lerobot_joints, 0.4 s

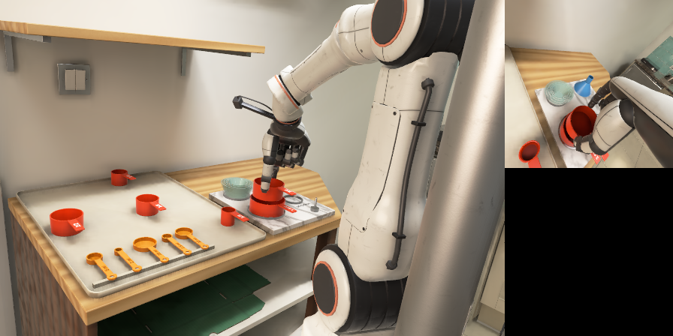R joints 34 -9 122 -36 39 40, 470 -316 993, 9 3 -100, 42 -91 1, 54, tips 22 14 177, 21 115 178, 9 64 92, -15 60 82, -31 59 74. Torso joints 430. Base. Camera -110 490 1328, 60 -75 -30, -76 -64 9
{"j1.pos": 34.4, "j2.pos": -9.0, "j3.pos": 122.4, "j4.pos": -36.0, "j5.pos": 39.0, "j6.pos": 39.8, "grip.pos": 40, "thumb_x.pos": 21.6, "thumb_y.pos": 14.4, "thumb_z.pos": 176.6, "index_x.pos": 21.5, "index_y.pos": 115.5, "index_z.pos": 178.1, "middle_x.pos": 9.0, "middle_y.pos": 63.7, "middle_z.pos": 91.6, "ring_x.pos": -14.5, "ring_y.pos": 59.7, "ring_z.pos": 81.9, "little_x.pos": -30.9, "little_y.pos": 58.5, "little_z.pos": 73.9, "t1.pos": 430.3, "forward.pos": 0.0, "left.pos": 0.0, "turn_left.pos": 0.0}

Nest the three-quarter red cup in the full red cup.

{"j1.pos": 34.7, "j2.pos": -8.9, "j3.pos": 123.0, "j4.pos": -35.2, "j5.pos": 37.8, "j6.pos": 38.9, "grip.pos": 28, "thumb_x.pos": 21.4, "thumb_y.pos": 20.5, "thumb_z.pos": 176.4, "index_x.pos": 21.4, "index_y.pos": 108.9, "index_z.pos": 177.7, "middle_x.pos": 9.0, "middle_y.pos": 63.8, "middle_z.pos": 91.5, "ring_x.pos": -14.8, "ring_y.pos": 60.1, "ring_z.pos": 81.7, "little_x.pos": -30.3, "little_y.pos": 58.5, "little_z.pos": 73.8, "t1.pos": 430.3, "forward.pos": 0.0, "left.pos": 0.0, "turn_left.pos": 0.0}
